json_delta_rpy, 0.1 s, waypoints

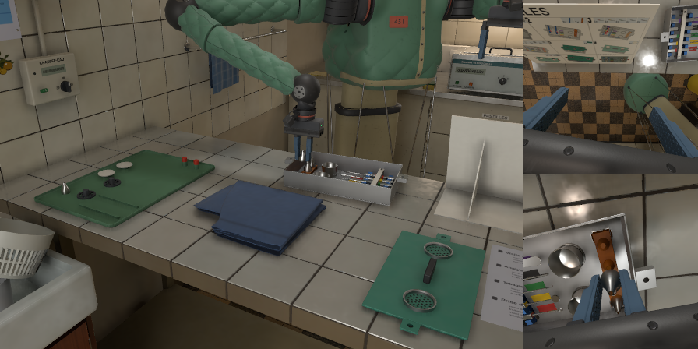R 439 -464 79, 0 0 -100, -58 -81 0, 24. L 657 4 397, 0 0 -100, -81 -59 0, 110. Base. Camera 1708 -849 589, -90 18 -40, 20 98 0

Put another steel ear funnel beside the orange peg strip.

{"right": {"position": {"x": 0.2, "y": 4.8, "z": -1.1}, "rotation": {"roll": 0.2, "pitch": 0.0, "yaw": 0.1}, "grip": 0.00}, "left": {"position": {"x": -0.4, "y": 0.0, "z": 0.2}, "rotation": {"roll": 0.1, "pitch": 0.1, "yaw": 0.0}}, "base": {"forward": 0.0, "left": 0.1, "turn_left": 0.0}}
